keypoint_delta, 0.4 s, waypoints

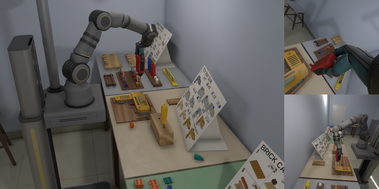R -16 635 1667, 0 100 0, -46 0 89, 36, tips 12 13 105, 19 60 105, 5 61 105. Base. Camera 901, 0 46 89, 100 1 0

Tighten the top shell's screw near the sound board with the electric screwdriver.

R500521503493501514507501487t505538486i498479493m499483494 B500500500
